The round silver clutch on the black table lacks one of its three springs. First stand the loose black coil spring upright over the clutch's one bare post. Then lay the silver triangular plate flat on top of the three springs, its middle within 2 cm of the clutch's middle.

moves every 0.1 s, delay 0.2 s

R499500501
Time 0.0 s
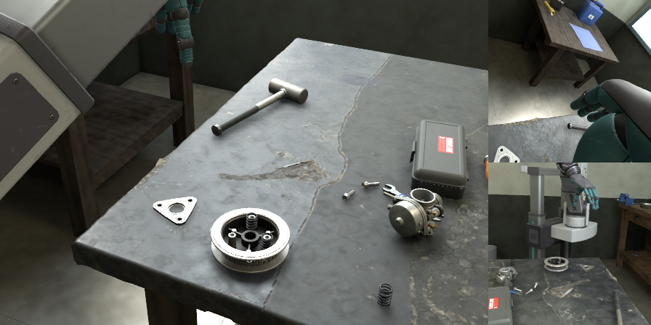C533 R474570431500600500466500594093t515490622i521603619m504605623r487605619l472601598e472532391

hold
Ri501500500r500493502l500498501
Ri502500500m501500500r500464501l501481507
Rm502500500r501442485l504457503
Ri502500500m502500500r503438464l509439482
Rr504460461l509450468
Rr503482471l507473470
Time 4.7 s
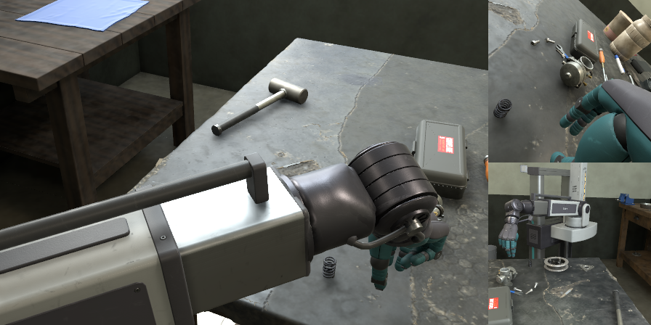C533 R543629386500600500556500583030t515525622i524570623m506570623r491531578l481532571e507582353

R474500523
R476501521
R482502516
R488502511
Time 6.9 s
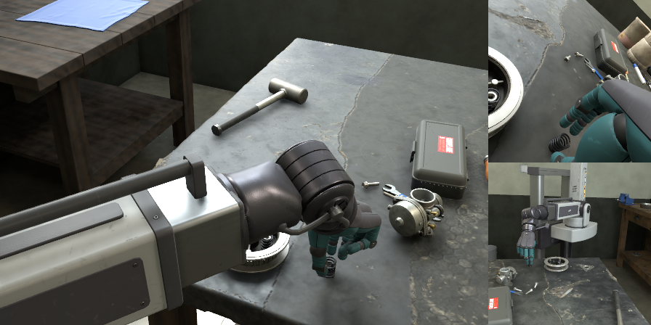C533 R527637399500600500556500583029t515525622i524569623m506570623r491531578l481532571e493589363

Rt500504500i500495499m500494500
Ri500497500m500494500
Rt500504500i500498500m500494500
Rt500499500m500499500
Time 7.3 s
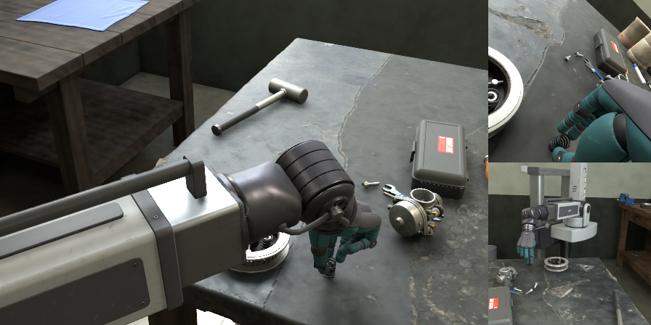C533 R527637399500600500556500583015t515531622i524561622m506562623r491531578l481532571e493588363

Ri500496499
Ri500495499m500500499
Ri500498499
Rt500508498i499500500m500496499r500500499l501500499
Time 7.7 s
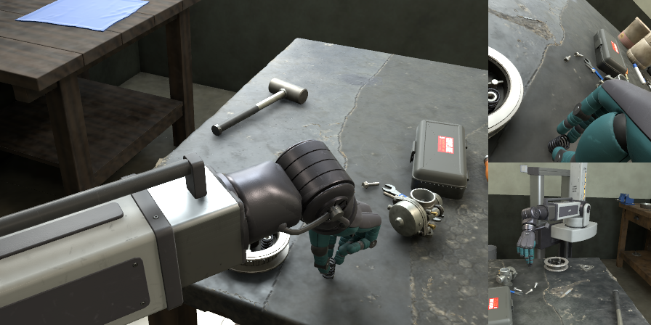C533 R527637399500600500556500583013t515531622i524559622m506559624r491531578l481532571e493588363

Rt501511497i499499499m500495498r500499496l501499496
Rt501508498i499499500m500496499l502499496
R499496501t501507498i499497499m499495498r500499496l502499496
R498489501t500508498i499496499r500499496l502500496
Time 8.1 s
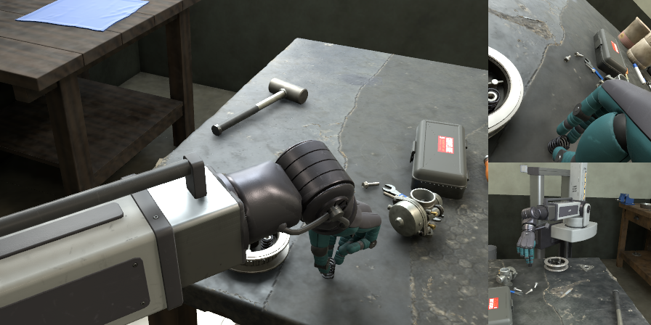C533 R527637399500600500556500583011t515532622i524558622m507558623r491531577l482532569e493588363

R495483502500497501500i499495499m499494498r500499496l501499496
R490479504501492502500t500509497m500495498r500499496l501499496
R485479506502488503500r500499496l501499496
R480483508502485504500t501510497m500494498r500499496
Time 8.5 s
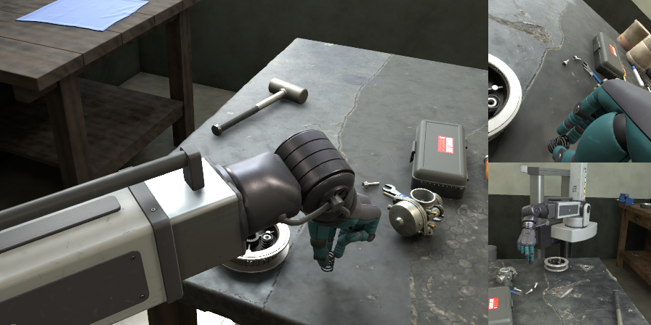C533 R526633399500600500555500584011t515532622i523558622m506558623r492530573l483531564e493585363

R477487509502483505500t501512496i499495499m500494497r500499496l501500497
R475493510502483506500t501513496m500493497r500499496
R474497511501483506500r500500496
R473499512501483505500l500501499
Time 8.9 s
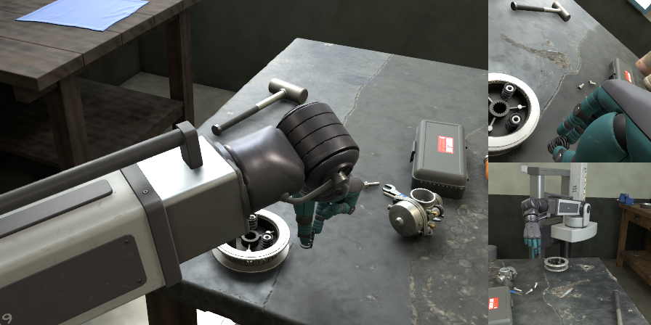C533 R518625402494600502535500594010t515532622i523558622m506558623r492529569l484530560e493579363

R473500512501483506500
R473500511501484506500r500500497l500501499
R474502511500485505500
R476505510500486505500
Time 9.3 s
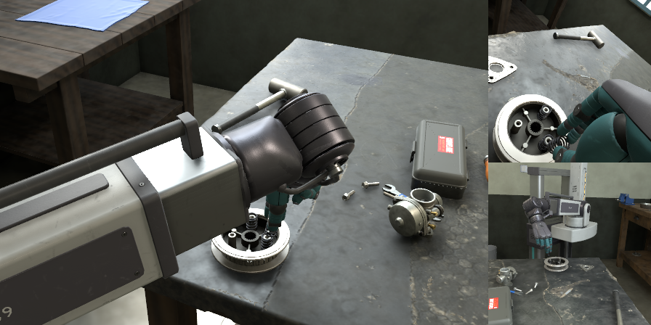C533 R506624407486599501510500599010t515532622i523558622m507558623r492528566l483531557e493579367

R482506508500490504500
R489507505
R495505502
R498502501
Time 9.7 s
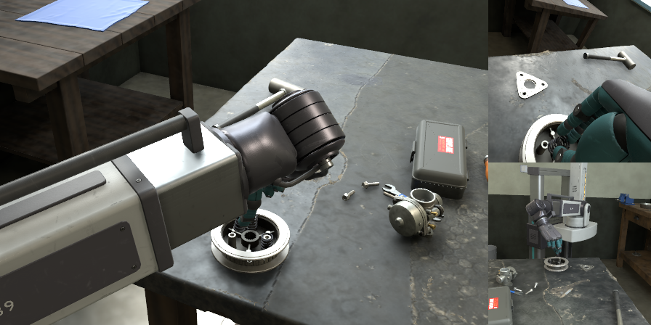C533 R496626411480598498490500600010t515532622i523558622m507558623r492528565l483531556e492581372

hold
hold
hold
R499502502
R499504502
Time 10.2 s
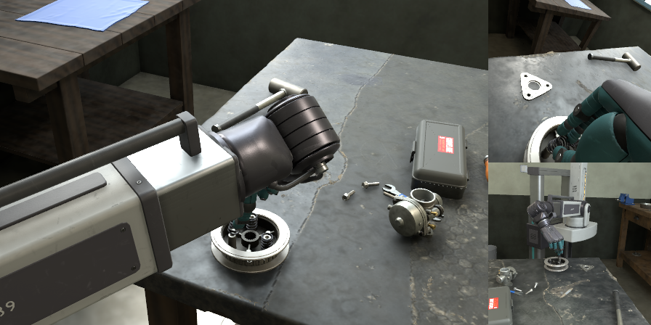C533 R495627412479598498490500599010t515532622i523558622m507558623r492528565l483531556e491582372

R500504502
R500503501
R498502500
R496501500500500499500
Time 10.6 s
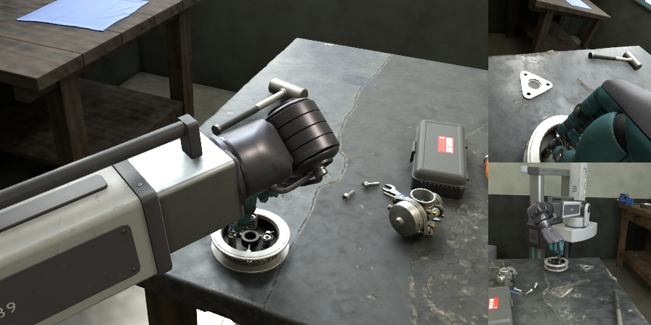C533 R495629412479598498490500599010t515532622i523558622m507558623r492528565l483531556e491583373

R496501501500500496500
R496501501501500492500
R494501500502500487500
R494501500502500485500
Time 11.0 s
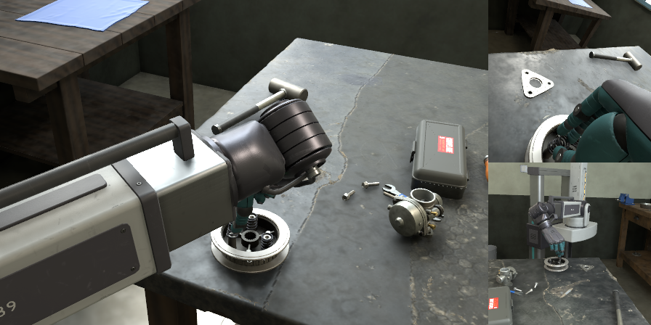C533 R494630412483599498490500599010t515532622i523558622m507558623r492528565l483531556e489584373

R496500500501500490500
R499500500500500496500
R499500501
Ri500496499m499492496r500501498
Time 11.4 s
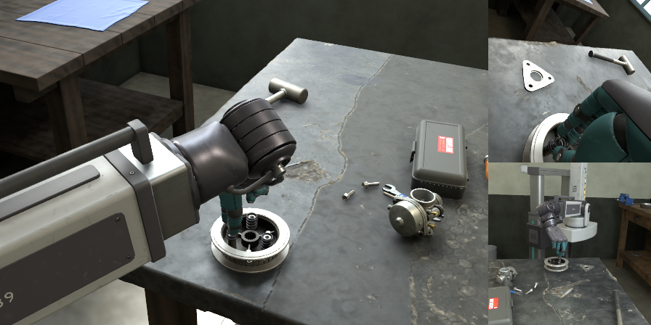C533 R493630412500600500490500599010t515532622i523558622m507558623r492528565l483531556e480583371

hold
hold
R500504501
R499509501
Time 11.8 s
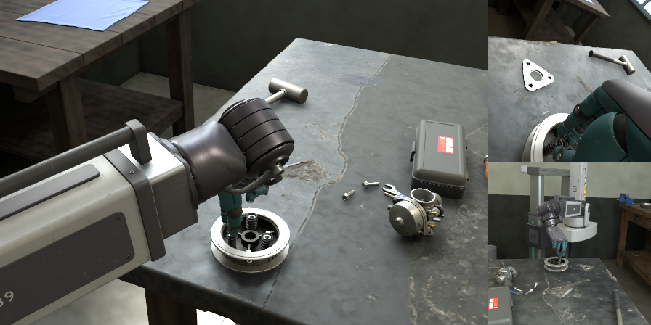C533 R493630412500600500490500599010t515532622i524557622m507557623r492529564l483531556e479583371

R499509501
R499507501
hold
hold
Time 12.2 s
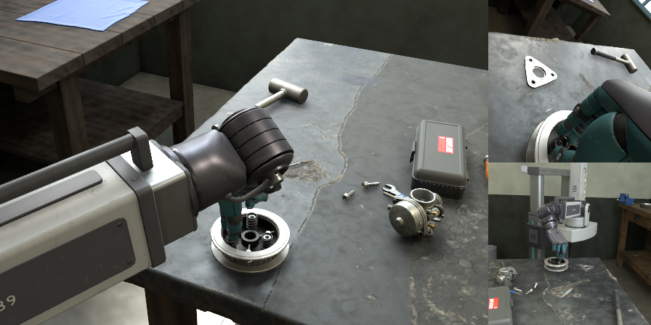C533 R493633412500600500490500599010t515532622i524557622m507557623r492529564l483531556e479585371

R500500501
hold
hold
hold
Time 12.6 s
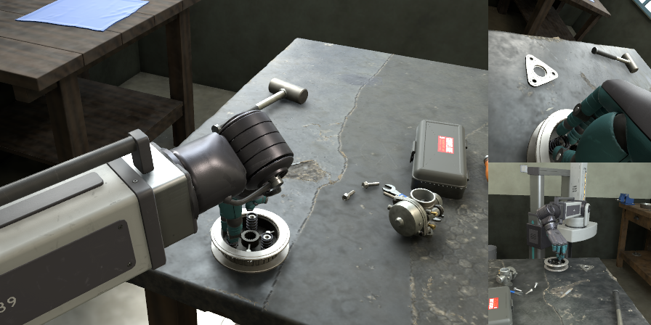C533 R493634412500600500490500599010t515532622i524557622m507557623r492529564l483531556e479586371

Rt500506498i499498499m500497498r500500499
Rt501500500i499500500m500499500r500500499
Rt500499500i500501500m500501500r499500500
Rr499500500
Rt499500500i500501501m500501500r500500499
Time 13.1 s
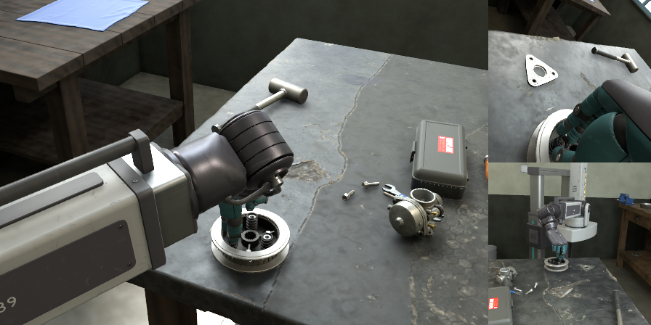C533 R493634412500600500490500599012t516531622i524558622m507558623r493529564l483531556e479586371

Rt500499500m500501500r500500499
Rt500495500i500505501m500505500r500500501l500500501
Ri500507501m500507500r500500505l500499505
Rt500498500r499501510l500500510
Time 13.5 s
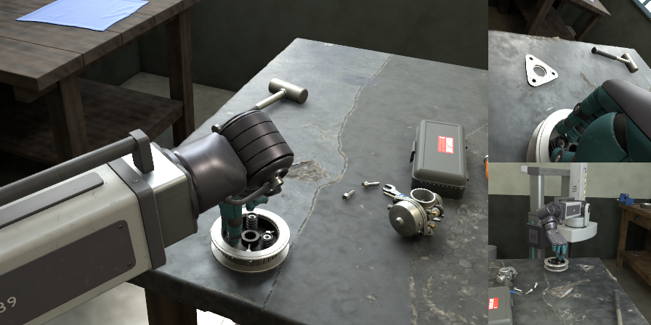C533 R493634412500600500490500599015t515530622i524560622m507559623r492529564l483531556e479586371

Rt500501500l500499508
R499500500i500501500r499501506l499501508
Rr500501503l500501505
Rt500501500r500501503l500502504
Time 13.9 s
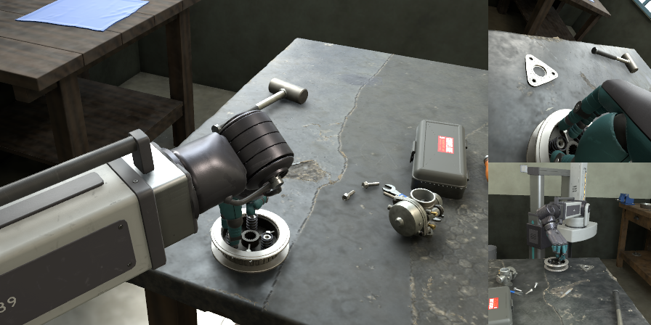C533 R493634412500600500490500599024t515527622i524566623m507566623r491530574l483530565e479586371

Rr500501502
Rl500501502
Rt500501500l500501502
hold
R499497501
R499491501l500500501e501491500
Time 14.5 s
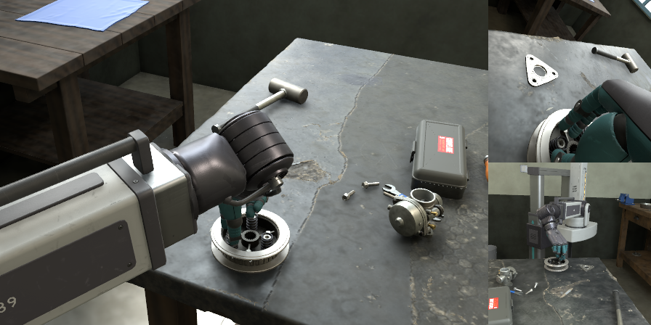C533 R493634412500600500490500599022t515528622i524566623m507566623r491531578l482532570e479586371

R500483501e501483500
R500478501e501478500
R499474500e500475499
R499474500e500475499
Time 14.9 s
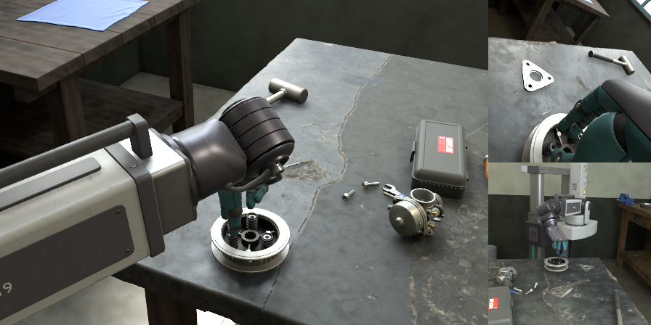C533 R493629412500600500490500599022t516529622i524566623m507566623r491531578l482532570e479582371

R499478501e501478500
R499483501e501483500
R499491501e501490499
hold
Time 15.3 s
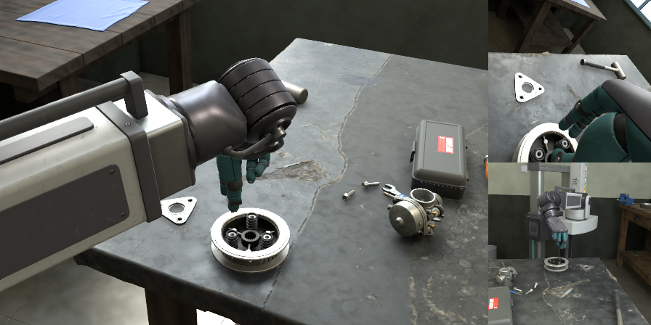C533 R493618412500600500490500599022t516529622i524566623m507566623r491531578l482532570e479571371

hold
hold
hold
hold
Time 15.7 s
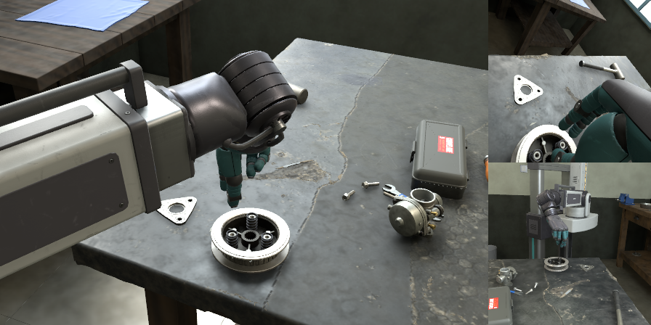C533 R493617412500600500490500599022t516529622i524566623m507566623r491531578l482532570e479569371

Rt500499500i500503500m500499499
Rt499490502i498513501m499493497
Rt499476502i496525499m498481484
Rt500468500i493531496m499475472
Rt501471498i494525495m501481472
Rt500481498i495515496m502489479
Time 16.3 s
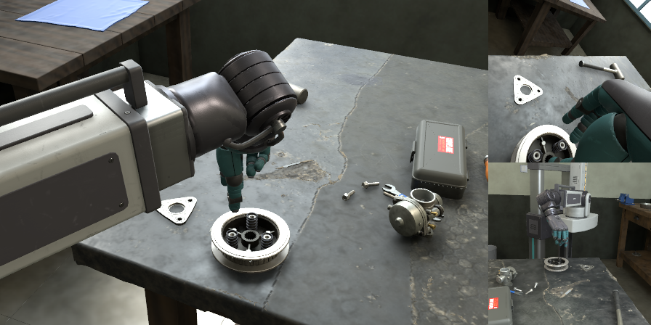C533 R493617412500600500490500599039t515515625i521584624m504553614r491531578l482532570e479569371

Rt500491498m501495490
Rm500497495
Ri500499500
R496499504t500503500i500496501
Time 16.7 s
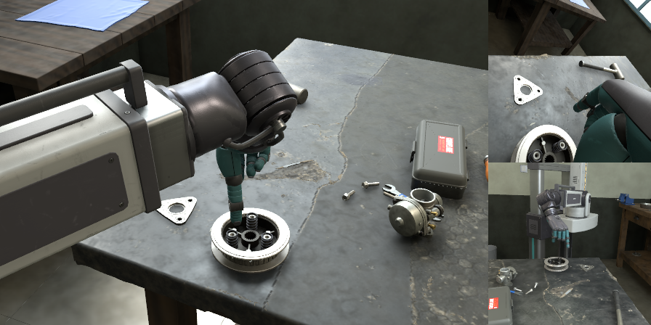C533 R493617412500600500490500599064t515491622i516603619m506537589r491531578l482532570e479569371

R490499508500499500500t500507500i500493502m500500499
R486500512501498500500t500510500i500492502
R484500514502497500500t500511500i500491502
R483500515501497500500t500510496i500490496
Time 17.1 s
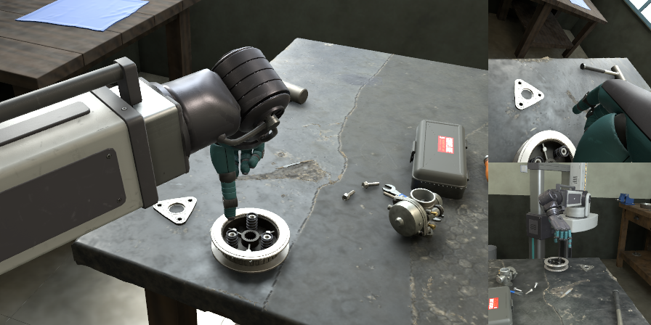C533 R490616414500600500489500599057t515495622i515598620m506536587r491531578l482532570e478569372

R483501515501497501500t500511489i500489490
R484504515t500510487i501489485
R485508514501498500500t500509489i501489488
R486511513502497500500t501509493i501490493
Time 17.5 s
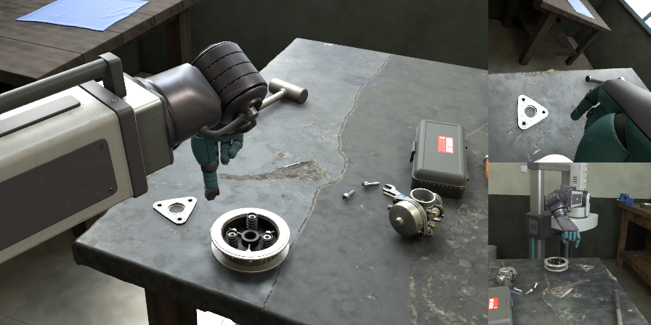C533 R483617421499600502484498599036t516509616i515585615m506536587r491531578l482532570e473569376

R487513512502497500500t501509495i501491498
R488515511501498500500t501505497i500498499
R489517509501498501500t500504498i500497500
R491518507502497500500t500502499i500499499
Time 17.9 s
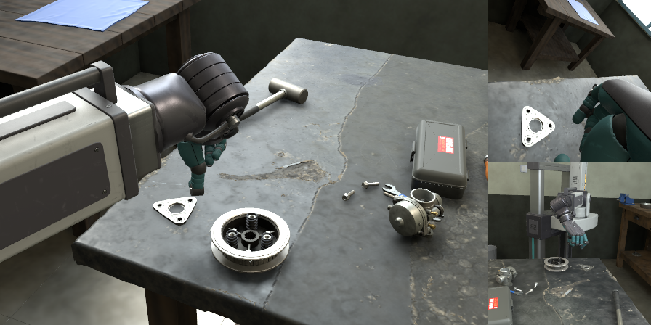C533 R478622426500600504481496598020t517520606i517573606m506536587r491531578l482532570e469574380

R492519506501497500500t500502500i501495499m500499499r500500499l501500500
R493520504501498500500t500501500i500498500m500500501r500500499
R494521503501498500500i500499500m500500501r500500499
R496519502501498500500t500504499i500497499m500500499r500500498l500500499
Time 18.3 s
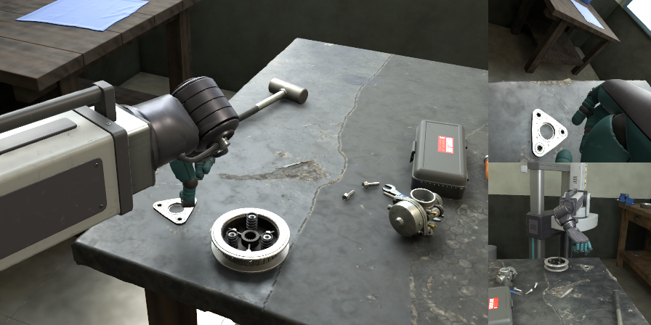C533 R474631429499600506477494597016t517523605i517571605m506536586r491531578l482532570e467581383

R498516501t501501499i500501500m500501500r499500500l500500501
R499510500r500500501
R499504500i500501501m500500501r500500501
hold
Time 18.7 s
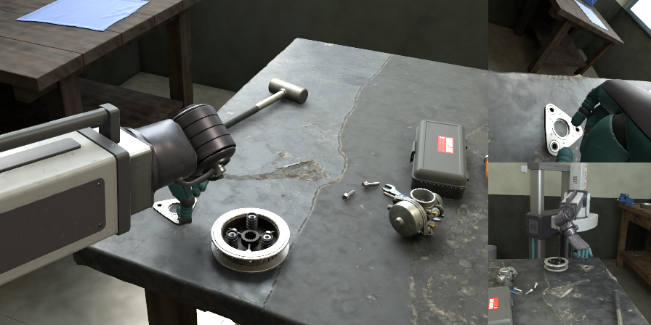C533 R472639430498600507475493597013t517525604i517570605m506536586r491531578l482532570e466588383

hold
R500500501
R500505501
R499511501
R499512500
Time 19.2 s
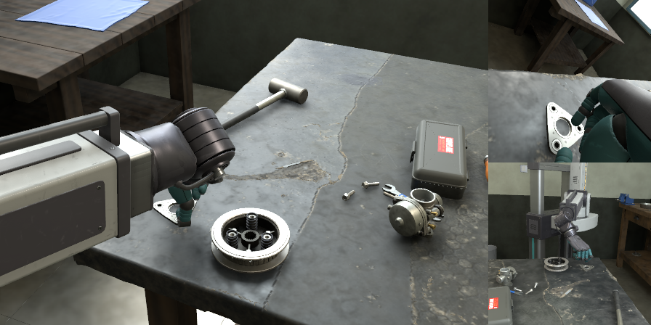C533 R472639430499600507475493597014t518524604i517570606m506536587r491531579l482532571e466589383

R500510500
R500508501
R500506501
hold
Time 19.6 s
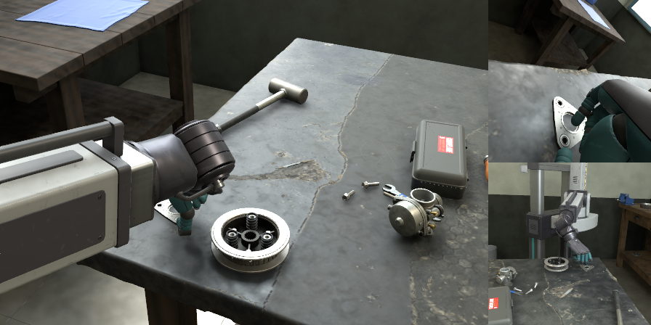C533 R472644430498600507475493597014t518524604i517570606m506536587r491531579l482532571e466592383

hold
hold
Rt500503500i500496499
Rt500505500i501494499
hold
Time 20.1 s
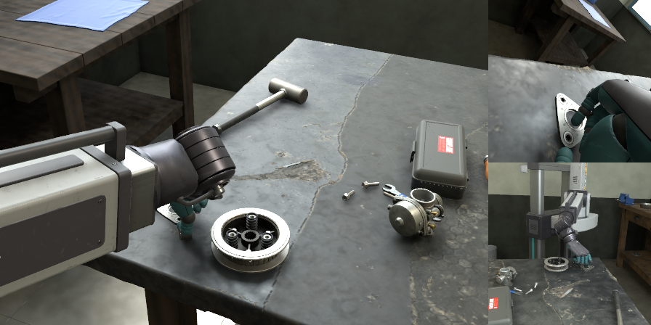C533 R473645430499600507475493597014t518524604i517570606m506536587r491531579l482532571e467594383

Ri501495499
Rt500502500i500495499
Rt500498500i499500500
Rt500500499i500498499m500500499r500500498l501500499
Rt500503498i501496498m500498496r500499496l501499497
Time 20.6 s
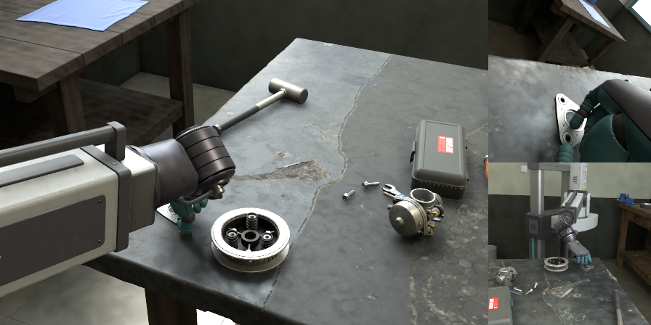C533 R473645430499600507475493597006t518529604i518563605m506536587r491531579l482532571e467594383

R499499500t500506498i501493497l502499496
R499495500t500506498m500498496r500499496l502499496
R500490500t500506498i501492497m500498496r500499496l502500496
R502487500i502492496m500498496r500499496l502500496
R505482498500496500500m500499496r500499496l501499496
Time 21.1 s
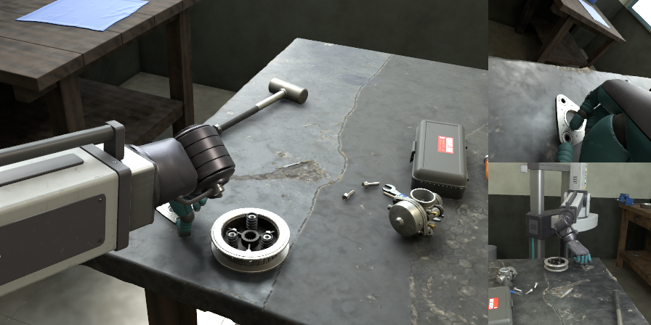C533 R472644429499600507475493597004t518530604i518563605m506534583r492531575l483531567e466593383

R509477496500490500500t499502498i501495497m500499496r500499496l501499496
R514476494500486500500m500499496r500499496l500500498
R518478491500484501500i501494497m500500497r500499496
R521484489500483501500t500503499i501493497m500500497r500500496l500501499
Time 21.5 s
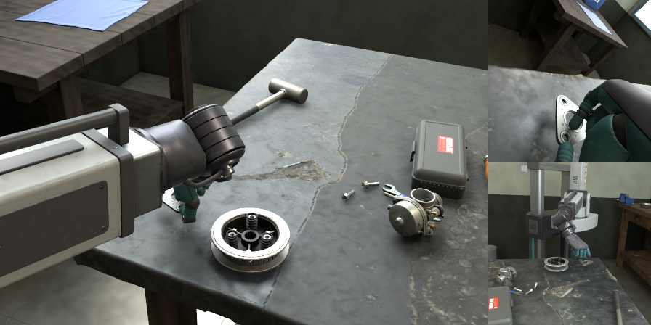C533 R475637428498600507468493595003t518530604i519563605m506532578r492529571l484530561e470587383

R525490488500482500500t500504498i501493496m500500497r500500496l500501498
R527495487499482500500i501492496m500500497r500500496
R527499486499483500500t500505497i502491495m500500497r500500496
R527500486499483500500m500500497l501500499
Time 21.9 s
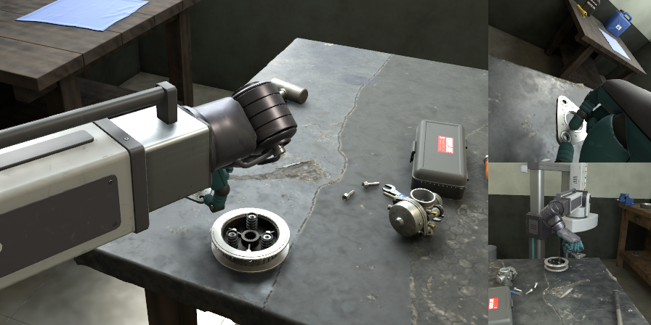C533 R484629423497600507445492583002t518530604i518563605m507532574r492529568l483531559e485581383

R527500486499482500500i502492495r500500497
R527502486499483501500
R525505487499484501500
R520508490500486500500
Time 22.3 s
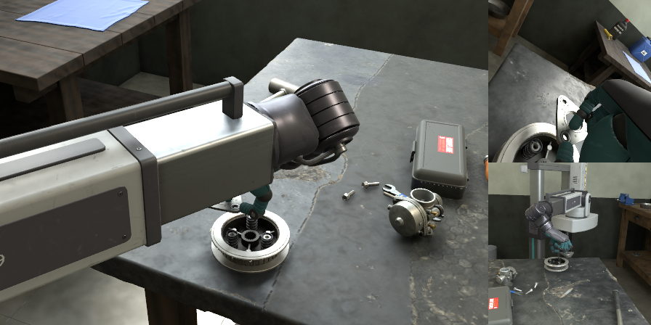C533 R496628416495600505425493565002t518530604i518563605m507532571r492529565l483531557e501580385

R513509494500491499500
R507507497499496500500t500504498i501492496m500500499
R502503499499499500500t499502498i500494497m500501500l500500501
Rt499501499i500495498m500501502r499501500l500500503
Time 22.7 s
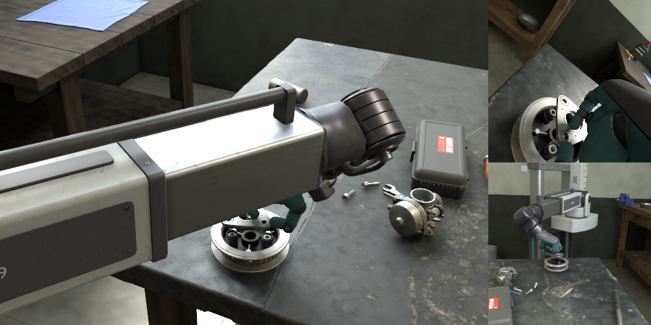C533 R505632411494600504413492549002t518531604i519564605m507532571r492529564l483531556e513583386

Rm500501504r499501501l500500504
Ri501495497m500500505r500501502l501500505
R499502501500499500500m500500504
R499505502500497500500
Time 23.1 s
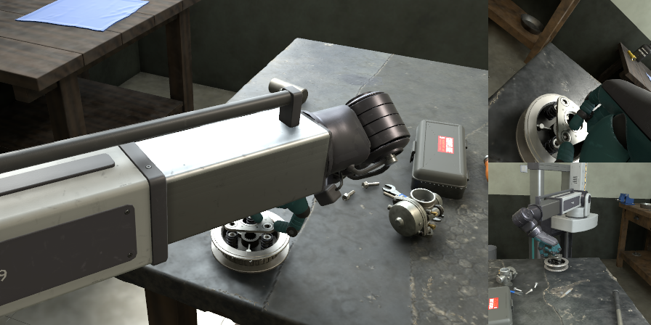C533 R506633411494600504413493548003t518531604i518563605m507533572r492529566l483531558e514584386

R498507502500497500500
R499506501
R499503500r499500500l500500502
hold
